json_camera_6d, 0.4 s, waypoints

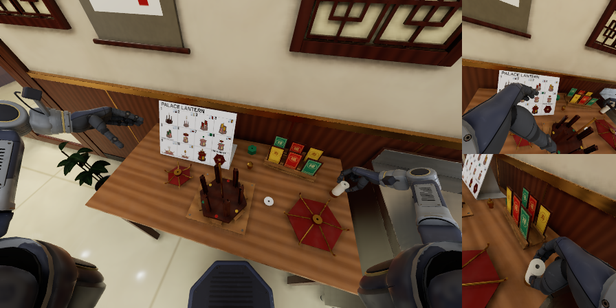R 506 138 725, -36 66 66, -25 -75 61, 30, tips 15 22 124, 24 66 125, 6 67 125, -10 41 65, -21 39 60. L -319 -72 513, 78 48 40, -15 76 -63, 96, tips 15 12 123, 21 -106 124, 4 -106 125, -13 -107 122, -28 -104 102. Base. Camera 739, 0 -64 -77
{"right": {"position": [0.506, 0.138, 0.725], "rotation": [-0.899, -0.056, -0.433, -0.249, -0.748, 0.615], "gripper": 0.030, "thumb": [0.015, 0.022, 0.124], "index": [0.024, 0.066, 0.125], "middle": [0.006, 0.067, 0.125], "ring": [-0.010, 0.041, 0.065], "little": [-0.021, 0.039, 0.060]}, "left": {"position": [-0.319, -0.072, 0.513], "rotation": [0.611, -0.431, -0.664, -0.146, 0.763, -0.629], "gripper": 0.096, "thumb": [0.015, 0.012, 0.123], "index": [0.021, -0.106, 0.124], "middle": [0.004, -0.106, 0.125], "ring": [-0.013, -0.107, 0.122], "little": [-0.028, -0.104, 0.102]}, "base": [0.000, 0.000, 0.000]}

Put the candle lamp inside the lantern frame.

{"right": {"position": [0.505, 0.128, 0.714], "rotation": [-0.899, -0.056, -0.434, -0.249, -0.749, 0.614], "gripper": 0.013, "thumb": [0.017, 0.040, 0.120], "index": [0.023, 0.057, 0.123], "middle": [0.006, 0.059, 0.122], "ring": [-0.010, 0.041, 0.061], "little": [-0.020, 0.040, 0.055]}, "left": {"position": [-0.319, -0.072, 0.513], "rotation": [0.611, -0.430, -0.665, -0.146, 0.764, -0.628], "gripper": 0.096, "thumb": [0.015, 0.012, 0.123], "index": [0.021, -0.106, 0.124], "middle": [0.004, -0.106, 0.125], "ring": [-0.013, -0.107, 0.122], "little": [-0.028, -0.104, 0.102]}, "base": [0.000, 0.000, 0.000]}
